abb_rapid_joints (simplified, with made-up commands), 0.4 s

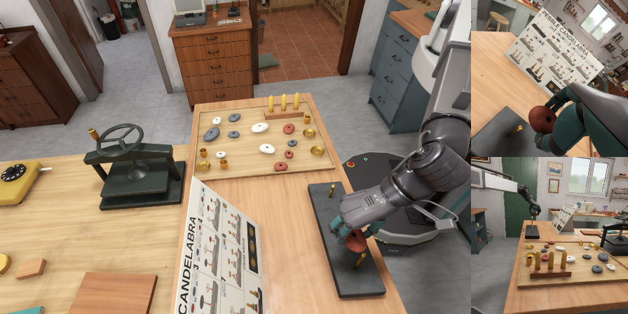R joints -65 87 245 -31 -65 59, 462 700 959, 1 1 -100, 97 24 1, 46, tips 15 14 122, 24 76 123, 6 75 123, -8 28 64, -17 31 57. Torso joints 697. Base. Camera 633 1006 1532, 17 -67 -72, -98 -15 -9
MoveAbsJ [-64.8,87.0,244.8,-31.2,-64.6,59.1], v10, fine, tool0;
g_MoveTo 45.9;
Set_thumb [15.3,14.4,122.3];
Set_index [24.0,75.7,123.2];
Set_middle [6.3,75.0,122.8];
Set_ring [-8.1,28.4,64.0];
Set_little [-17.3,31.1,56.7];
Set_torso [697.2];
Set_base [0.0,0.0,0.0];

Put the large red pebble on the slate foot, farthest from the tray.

MoveAbsJ [-67.7,87.5,258.7,-32.5,-68.1,63.7], v150, fine, tool0;
g_MoveTo 31.2;
Set_thumb [17.2,40.2,115.3];
Set_index [22.7,61.1,121.2];
Set_middle [5.9,60.2,118.5];
Set_ring [-8.6,28.7,62.6];
Set_little [-16.7,31.1,57.5];
Set_base [0.0,-0.2,0.0];
